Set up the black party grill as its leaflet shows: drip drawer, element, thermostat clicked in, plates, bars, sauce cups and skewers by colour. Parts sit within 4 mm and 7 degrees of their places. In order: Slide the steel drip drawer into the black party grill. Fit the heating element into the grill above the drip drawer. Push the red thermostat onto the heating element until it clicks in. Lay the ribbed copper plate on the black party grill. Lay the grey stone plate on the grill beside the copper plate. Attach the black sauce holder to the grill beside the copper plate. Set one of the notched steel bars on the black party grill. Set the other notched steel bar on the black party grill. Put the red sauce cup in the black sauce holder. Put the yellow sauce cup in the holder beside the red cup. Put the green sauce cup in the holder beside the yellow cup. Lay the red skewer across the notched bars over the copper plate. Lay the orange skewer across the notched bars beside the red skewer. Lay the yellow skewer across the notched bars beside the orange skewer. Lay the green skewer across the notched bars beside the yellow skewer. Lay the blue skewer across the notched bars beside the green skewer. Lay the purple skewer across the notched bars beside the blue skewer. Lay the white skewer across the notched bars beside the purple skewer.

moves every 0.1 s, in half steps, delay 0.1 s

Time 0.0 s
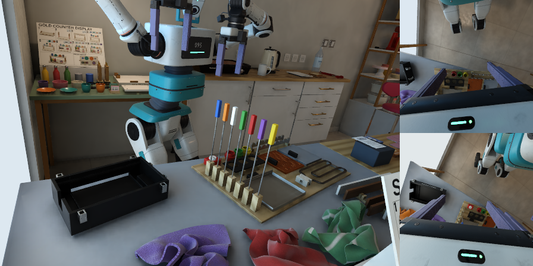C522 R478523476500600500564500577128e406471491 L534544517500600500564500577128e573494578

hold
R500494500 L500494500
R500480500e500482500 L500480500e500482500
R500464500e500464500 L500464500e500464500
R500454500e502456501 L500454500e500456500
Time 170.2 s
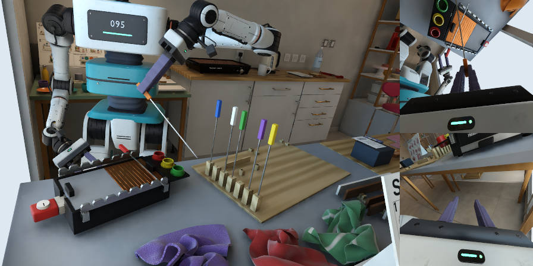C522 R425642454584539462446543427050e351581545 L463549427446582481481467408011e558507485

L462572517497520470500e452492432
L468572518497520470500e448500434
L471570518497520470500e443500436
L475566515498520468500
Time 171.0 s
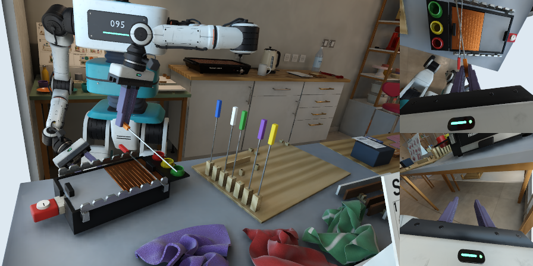C522 R425642454584539462446543427050e351581545 L449578433485598489440482422011e532506456

L479556504497520470500
L480556502497518473500
L487550502498514480500
L493540500497508489500
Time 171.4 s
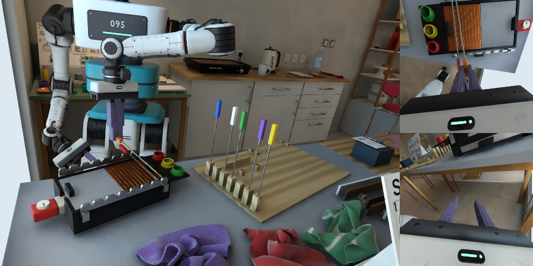C522 R425642454584539462446543427050e351581545 L444591434507599488427496432011e513509446

L498524499
L500508500
hold
hold
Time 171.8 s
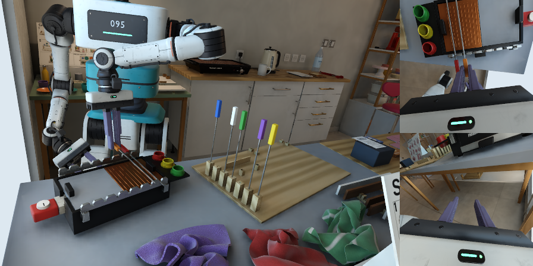C522 R425642454584539462446543427050e351581545 L443597434511598486424499435011e509511445

hold
L500500500
L500504500
L500508500501502498500
L499510502
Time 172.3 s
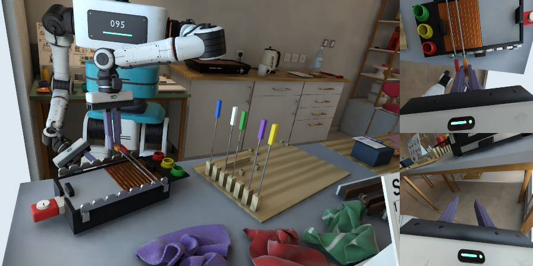C522 R425642454584539462447543427050e351581545 L443598434511598486424500435011e508512445

L499512502
L500512500
L500510500
L500510500
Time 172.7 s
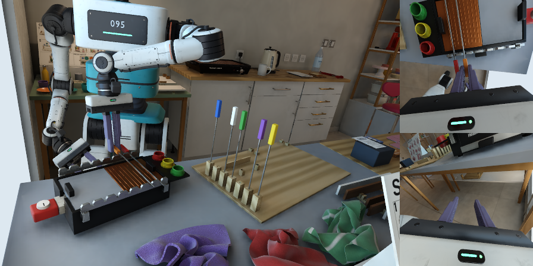C522 R425642454584539462447543427050e351581545 L443600434512598487424500435011e508513445

L500510500500500500510
L500506500500500500508
hold
hold
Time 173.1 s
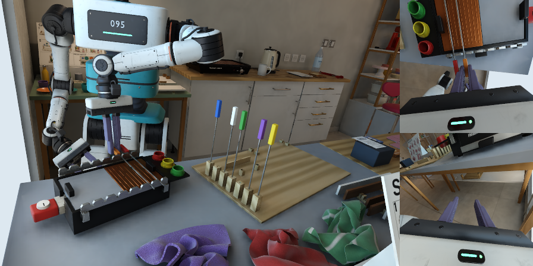C522 R425642454584539462447543427050e351581545 L443601434512598486424500435020e507514445

hold
hold
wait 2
L501478498e503482499
L504456500499498502500e514470504
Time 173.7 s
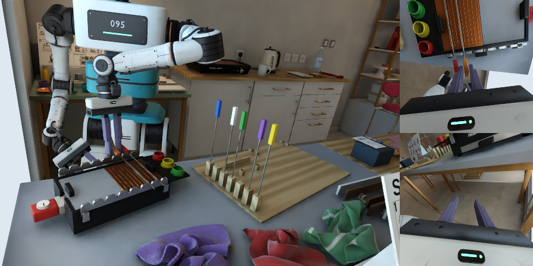C522 R425642454584539462447543427050e351581545 L443601434512598487424500435019e507514445

L520442502499492509500e547466514
L539436505502488515500
L555434505505484524500
L563438507504480528500
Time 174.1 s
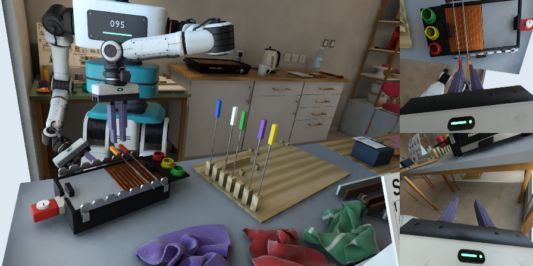C522 R425642454584539462447543427050e351581545 L448589434506599487427495431019e517507448

L568442507504478528500
L569446508503478527503
L569448508503478527500
L571450509504478528500
